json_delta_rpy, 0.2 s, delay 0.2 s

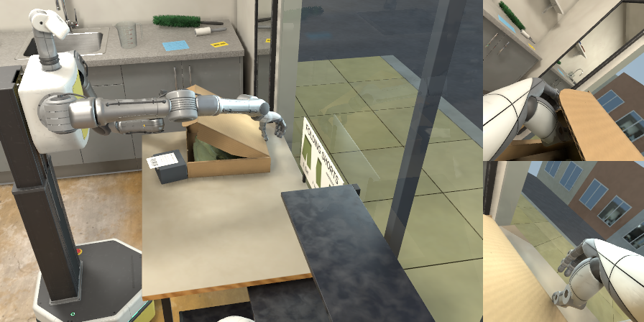R 874 -12 95, 13 4 -99, 96 26 13, 39, tips 14 20 135, 25 75 136, 7 75 135, -12 76 131. L 618 232 180, 96 -27 -9, -27 -96 0, 32, tips 15 -27 134, 25 -75 136, 7 -74 135, -11 -75 131. Base. Camera 352 -1647 1139, 19 80 -57, 97 -23 0

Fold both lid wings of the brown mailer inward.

{"right": {"position": {"x": 0.5, "y": 0.4, "z": -0.9}, "grip": 0.29, "thumb": {"thumb_x": -0.3, "thumb_y": -2.7, "thumb_z": 0.4}}, "left": {"position": {"x": 0.6, "y": 0.2, "z": -0.4}}}
